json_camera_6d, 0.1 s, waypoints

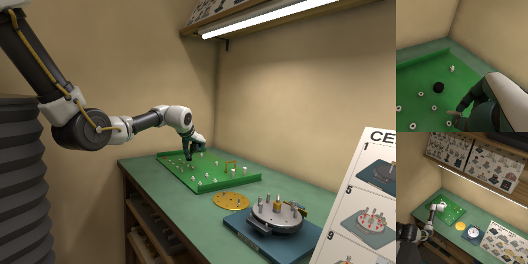R -36 93 907, -15 89 43, 65 -24 72, 0, tips 15 38 124, 16 57 125, 6 44 69, -10 41 61, -21 40 55. Base. Camera 323, 4 -98 -19
{"arm": {"position": [-0.036, 0.093, 0.907], "rotation": [-0.747, -0.392, 0.537, 0.646, -0.243, 0.723], "gripper": 0.000, "thumb": [0.015, 0.038, 0.124], "index": [0.016, 0.057, 0.125], "middle": [0.006, 0.044, 0.069], "ring": [-0.010, 0.041, 0.061], "little": [-0.021, 0.040, 0.055]}, "base": [0.000, 0.000, 0.000]}

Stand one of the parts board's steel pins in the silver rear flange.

{"arm": {"position": [-0.038, 0.091, 0.909], "rotation": [-0.804, -0.089, 0.587, 0.586, -0.279, 0.761], "gripper": 0.000, "thumb": [0.016, 0.041, 0.123], "index": [0.016, 0.053, 0.124], "middle": [0.006, 0.044, 0.068], "ring": [-0.010, 0.041, 0.061], "little": [-0.021, 0.040, 0.055]}, "base": [0.000, 0.000, -0.001]}
